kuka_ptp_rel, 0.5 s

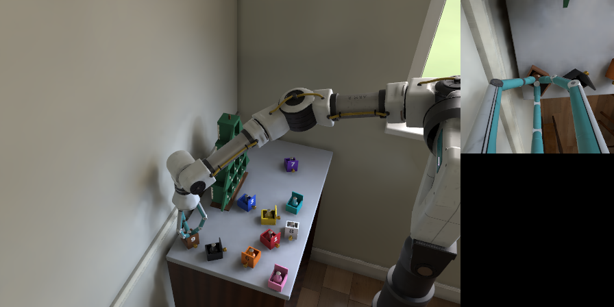R joints 75 5 -107 54 88 -66 -94, 676 -6 830, 0 1 -100, -83 56 0, 9, tips 0 -12 199, 9 5 199, -10 5 199. Torso joints 481. Base. Camera 210 759 1912, 29 -71 -64, -93 -37 -1

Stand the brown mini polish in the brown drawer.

PTP_REL {A1 0.01, A2 0.10, A3 0.10, A4 0.08, A5 0.04, A6 -0.07, A7 -0.89}
GRIP(16.0)
SET_thumb({thumb_x 0.0, thumb_y -10.1, thumb_z 2.1})
SET_index({index_x 12.7, index_y 6.8, index_z 3.5})
SET_middle({middle_x -12.6, middle_y 6.8, middle_z 3.5})
